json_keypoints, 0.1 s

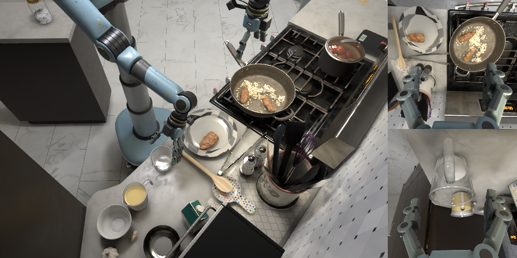R 561 -302 97, -1 -58 -82, 100 -1 0, 104. L 622 100 372, 0 0 -100, 0 100 0, 104. Camera 965 -594 1036, -35 41 -85, 76 65 0
{"right": {"points": [561.8, -232.6, 194.8, 498.8, -300.8, 96.7, 622.8, -302.6, 96.7]}, "left": {"points": [622.2, 100.3, 492.3, 622.1, 162.4, 372.3, 622.2, 38.4, 372.3]}}

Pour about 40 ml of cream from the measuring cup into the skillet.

{"right": {"points": [562.5, -244.2, 180.4, 499.9, -312.3, 82.0, 623.9, -313.8, 82.3]}, "left": {"points": [622.0, 100.5, 492.3, 622.0, 162.5, 372.3, 622.0, 38.5, 372.3]}}
